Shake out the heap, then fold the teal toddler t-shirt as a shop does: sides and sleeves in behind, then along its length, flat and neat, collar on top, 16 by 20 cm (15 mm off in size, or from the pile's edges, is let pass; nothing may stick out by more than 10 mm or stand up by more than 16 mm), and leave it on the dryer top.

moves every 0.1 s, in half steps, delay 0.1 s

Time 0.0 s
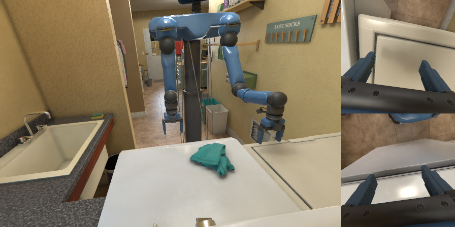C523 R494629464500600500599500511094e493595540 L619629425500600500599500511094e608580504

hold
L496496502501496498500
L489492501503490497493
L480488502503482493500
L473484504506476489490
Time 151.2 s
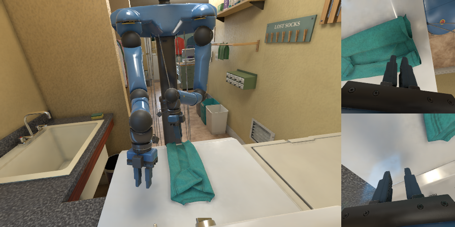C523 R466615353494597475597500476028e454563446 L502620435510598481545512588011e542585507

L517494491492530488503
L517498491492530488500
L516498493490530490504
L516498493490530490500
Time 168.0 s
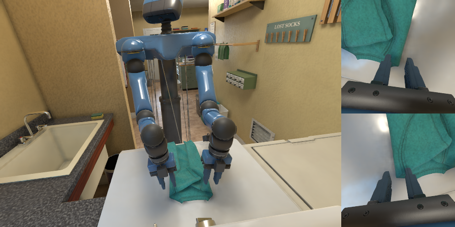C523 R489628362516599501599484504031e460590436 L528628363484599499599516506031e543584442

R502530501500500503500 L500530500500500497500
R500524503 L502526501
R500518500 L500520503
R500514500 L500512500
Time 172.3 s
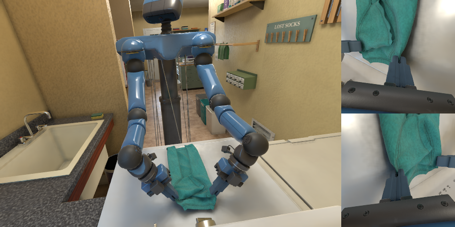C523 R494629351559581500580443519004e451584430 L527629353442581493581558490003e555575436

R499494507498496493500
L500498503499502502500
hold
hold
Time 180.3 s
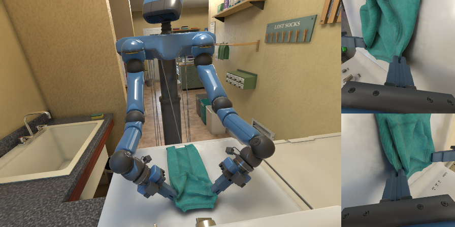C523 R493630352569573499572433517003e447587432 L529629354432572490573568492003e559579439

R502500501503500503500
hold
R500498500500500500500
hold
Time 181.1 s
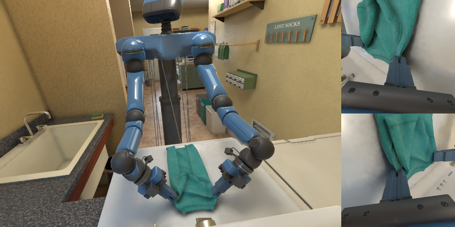C523 R493630351567574499574434514003e448586431 L529631353435575492576565499003e558575436

L500508500504498498517
hold
hold
hold
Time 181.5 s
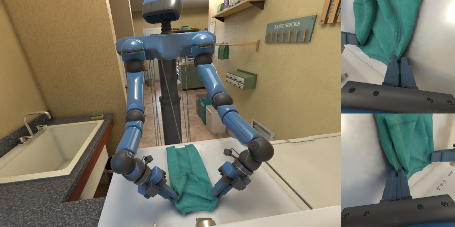C523 R493630351567574499574434514003e448586431 L529632353436577493577564502010e558573435

hold
hold
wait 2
L504498501
L516484503
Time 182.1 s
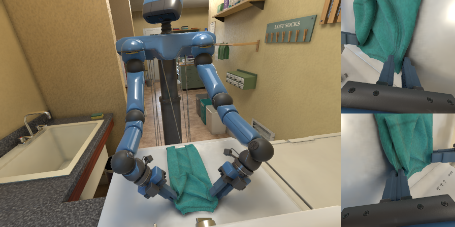C523 R493630351567574499574434514003e448586431 L529632353436577493577564502020e558573435

L523470506498502499497
R502500501501502493500 L511458509495508493500
R502500501501502486500 L490452515492514488493
R497502500502502481500 L464454522491518483500
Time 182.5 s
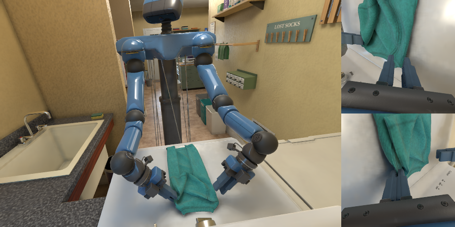C523 R493631351569572499571431513003e447586432 L532625354438578493579562497020e559576437

R496502499502502481500 L445464530492520481490
R496500499501502483500 L437476531491520483500
R500500500501502486500 L436490528490518484500
R502502501502502488500 L435498527491516485500
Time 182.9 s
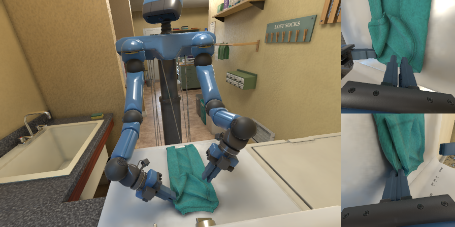C523 R493631351579561499561421511003e444586431 L518619361450587495585548479010e549585442

R501500498500500490500 L433498526493516484500
R500500500502500491500 L429498525493516484500
R500500500501500493500 L424500524493516487497
R499500502501502493500 L426502525493516487500
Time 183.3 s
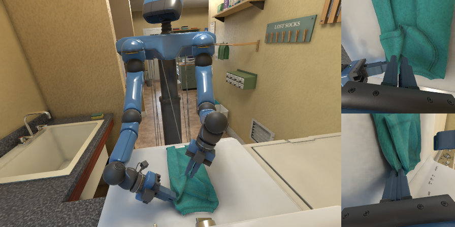C523 R493631351583556499556418511003e443585430 L505618366459591495587537468010e541588445

R500498500501502493500 L429504525493514487500
L432514525495510491500
L437526521497508495500
L451526517498506496500
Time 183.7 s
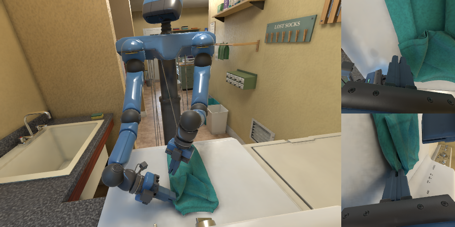C523 R493631351585553499553416510003e443585430 L490621372466594494586528458004e531590448

L466520511
L483510505498500499500
hold
hold
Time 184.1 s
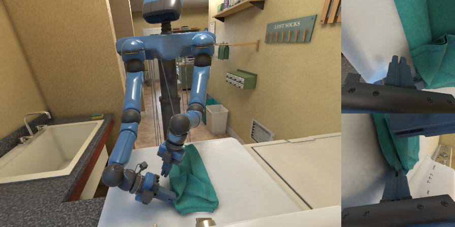C523 R493631351585553499553416510003e443585430 L483625374468595493586526456004e527591450

hold
hold
L499512502
L500526500
L505528497
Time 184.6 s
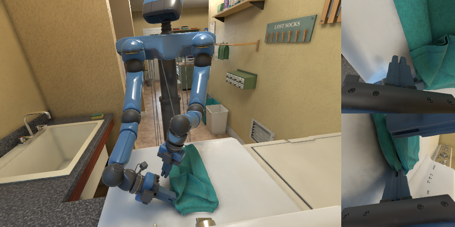C523 R493631351585553499553416510003e443585430 L483626374468594493586526456004e527591451

L515524494
L530514491
L542506485
L547500483
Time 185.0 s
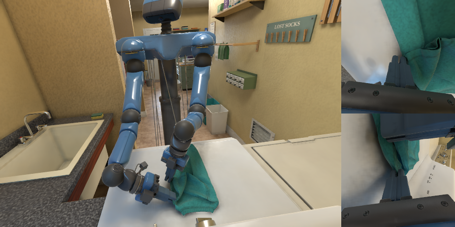C523 R493631351585553499553416510003e443585430 L488631372468594493586526456004e529592451

L544498484
L544498484
L544498484
L542498485
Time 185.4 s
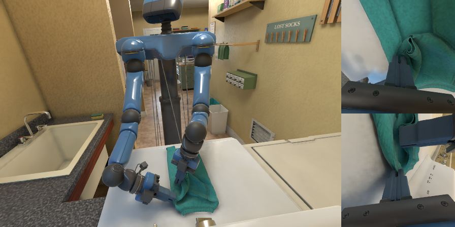C523 R493631351585553499553416510003e443585430 L498631368468594493586526456004e533591449

L542498485
L544498484
L544498484
L541500484
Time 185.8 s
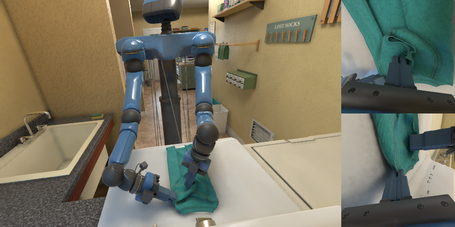C523 R493631351585553499553416510003e443585430 L507631364468594493586526456004e538589446

L542500483
L542496483501498498500
L545496485505492497500
L541492487508488496500
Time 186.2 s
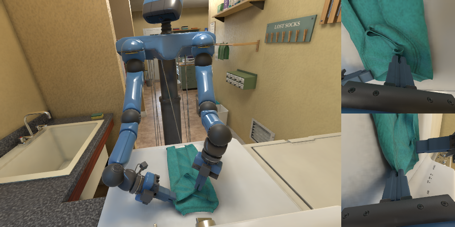C523 R493631351585553499553416510003e443585430 L517630360468595494587526457004e542586443

L538486487511486496500
L534476486512482494500
L530470488513480493500
L520472491511482496500
